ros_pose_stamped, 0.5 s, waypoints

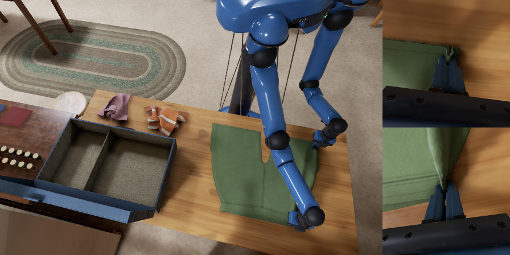R 663 -352 16, 1 1 -100, 73 68 1, 9. L 436 31 16, 1 -1 -100, 75 66 0, 4. Base. Camera 529 -804 1170, -42 24 -88, 52 85 -1
right_pose: {position: {x: 0.6634, y: -0.3515, z: 0.0161}, orientation: {x: 0.400, y: 0.916, z: 0.005, w: 0.004}}
right_gripper: {position: 0.0085}
left_pose: {position: {x: 0.4362, y: 0.0308, z: 0.0156}, orientation: {x: 0.411, y: 0.912, z: -0.004, w: 0.005}}
left_gripper: {position: 0.0043}
base: {forward: 0.0000, left: 0.0000, turn_left: 0.000}

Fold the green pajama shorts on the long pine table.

right_pose: {position: {x: 0.6564, y: -0.3577, z: 0.0287}, orientation: {x: 0.396, y: 0.917, z: 0.037, w: 0.027}}
right_gripper: {position: 0.0070}
left_pose: {position: {x: 0.4242, y: 0.0209, z: 0.0385}, orientation: {x: 0.403, y: 0.913, z: -0.028, w: 0.062}}
left_gripper: {position: 0.0060}
